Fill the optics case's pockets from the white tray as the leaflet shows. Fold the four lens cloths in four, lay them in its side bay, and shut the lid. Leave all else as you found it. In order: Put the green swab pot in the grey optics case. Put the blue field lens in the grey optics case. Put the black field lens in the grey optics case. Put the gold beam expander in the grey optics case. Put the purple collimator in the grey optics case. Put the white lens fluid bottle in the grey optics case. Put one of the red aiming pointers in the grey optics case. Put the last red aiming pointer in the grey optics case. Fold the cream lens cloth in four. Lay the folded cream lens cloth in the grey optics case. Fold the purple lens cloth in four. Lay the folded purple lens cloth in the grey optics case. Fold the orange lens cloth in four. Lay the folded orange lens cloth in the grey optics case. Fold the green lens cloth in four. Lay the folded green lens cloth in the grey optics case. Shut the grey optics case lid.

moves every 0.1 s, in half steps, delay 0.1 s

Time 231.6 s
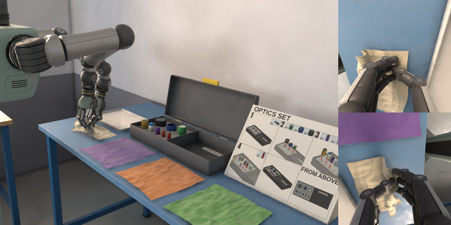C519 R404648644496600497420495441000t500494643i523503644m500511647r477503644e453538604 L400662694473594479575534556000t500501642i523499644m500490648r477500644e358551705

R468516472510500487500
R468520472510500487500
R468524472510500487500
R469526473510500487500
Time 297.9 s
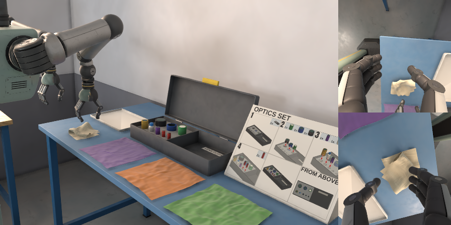C519 R405643663500600498411499454064t500458645i523540647m500540647r477540647e440530614 L349631695500600500576500565058t500539645i523463646m500463647r477463647e286538722

R509502498498464501500t500499500i500501500m500501500r500501500
R509504498497464502500
R509502498497464502500t500498500i500501500m500501500r500501500
R507502499498464501500i500501500
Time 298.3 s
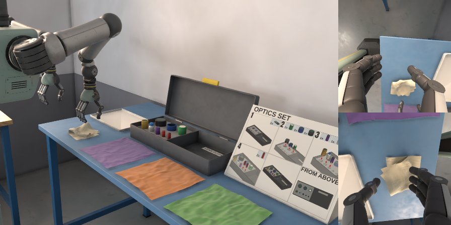C519 R407644664499600495427496432066t500457645i523541647m500541647r477541647e439528615 L349631695500600500576500565058t500539645i523463646m500463647r477463647e286538722

R507502499498466501500m500501500r500501500e485490509
R507502499497466500500i500501500
R509502498497464500500i500501500m500501500r500501500
R509504498498464501500
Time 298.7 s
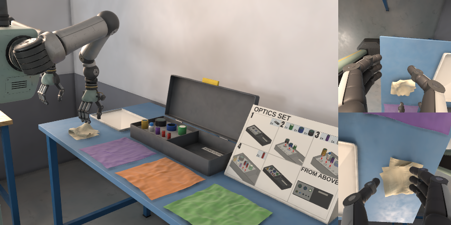C519 R408645664500600493449494414067t500456645i523542647m500542647r477542647e436526617 L349631695500600500576500565058t500539645i523463646m500463647r477463647e286538722

R510504500498466501500t500499500i500501500m500501500r500501500
R508502501498464501500
R507502499498464501500i500501500m500501500r500501500
R506502498498466501500e493506508
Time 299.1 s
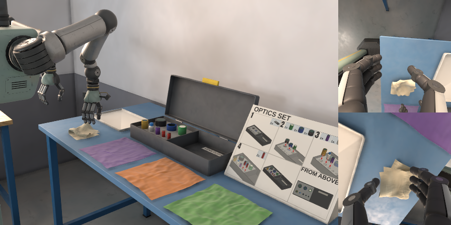C519 R410646665501600492473493404069t500456645i523542647m500542647r477542647e434525618 L349631695500600500576500565058t500539645i523463646m500463647r477463647e286538722

R507502499497464500500t500499500i500501500m500501500r500501500e499512506
R509504498497464502500
R509504498497464502500t500499500i500501500m500501500r500501500e496508505
R507502499498464501500e495506506
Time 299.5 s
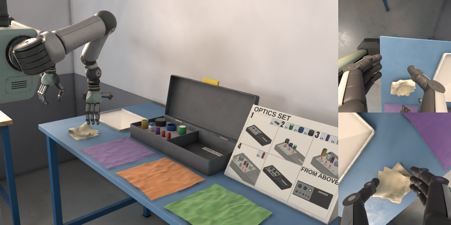C519 R412647665503599490501490401070t500455645i523543647m500543647r477543647e433527619 L349631695500600500576500565058t500539645i523463646m500463647r477463647e286538722

R507502499497464500500t500499500i500501500m500501500r500501500e498512507
R507502499497466500500e501514504
R507502499498464501500e502514503
R507502499498464501500
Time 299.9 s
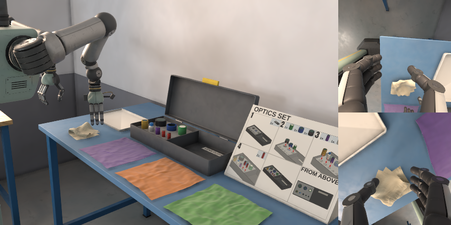C519 R414648666505599489528488405071t500455645i523544647m500544647r477544647e434529619 L349631695500600500576500565058t500539645i523463646m500463647r477463647e286538722

R509504498498464501500e498508504
R506506498498464501500e502516503
R506508498498468501500
R504510499498476501500e498514507
